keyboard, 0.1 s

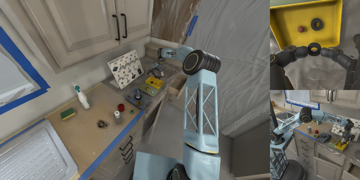R 232 642 872, -7 99 8, -65 -10 75, 25, tips 0 -27 158, 30 94 176, 0 22 160, -30 95 176. Base. Head 10 44. Camera 1641, 0 70 72, 100 0 0

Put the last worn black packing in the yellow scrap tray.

> a1 x15
